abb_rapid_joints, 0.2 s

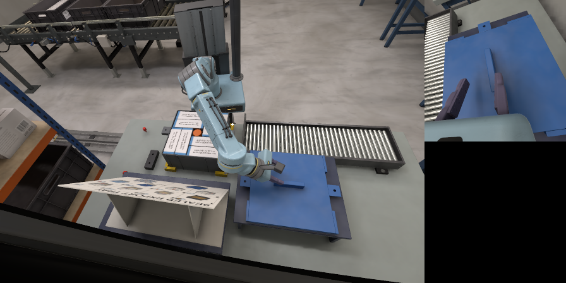R joints 4 57 30 59 -132 -56 -71, 754 258 180, 20 79 -58, 97 -25 -1, 48. Torso joints 445. Base. Camera 1034 102 813, -59 -8 -80, 2 99 -12
MoveAbsJ [3.9,56.9,30.2,59.4,-131.5,-56.0,-70.7], vmax, fine, tool0;
g_MoveTo 48.3;
Set_torso [444.8];
Set_base [0.0,0.0,0.0];

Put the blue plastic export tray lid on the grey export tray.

MoveAbsJ [2.4,59.5,30.2,53.3,-131.9,-61.9,-68.0], vmax, fine, tool0;
Set_base [0.0,-0.2,0.0];
